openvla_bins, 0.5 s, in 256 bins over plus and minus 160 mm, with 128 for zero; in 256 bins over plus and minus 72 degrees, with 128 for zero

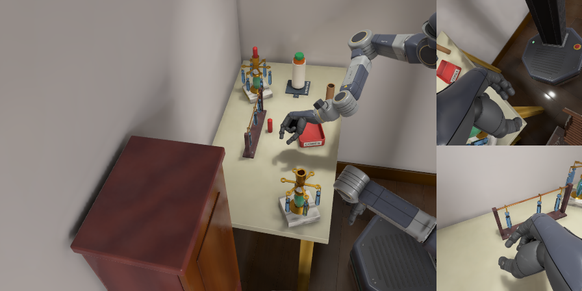R 239 -25 1465, -47 84 27, -61 -53 58, 9, tips 15 30 125, 15 64 125, 6 44 74, -10 40 66, -21 39 60. L 401 205 1218, -2 79 61, -57 49 -66, 40, tips 14 -19 125, 23 -74 125, 6 -74 125, -10 -40 66, -21 -39 59. Base. Camera 1215, -11 -67 -73

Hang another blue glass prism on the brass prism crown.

101 114 149 130 149 156 23 128 128 128 128 128 128 128 128 128 128 128 128 128 128 128 128 128 128 128 128 128 107 128 128 128 128 128 128 128 128 128 128 128 128 128 128 128 128 128 128
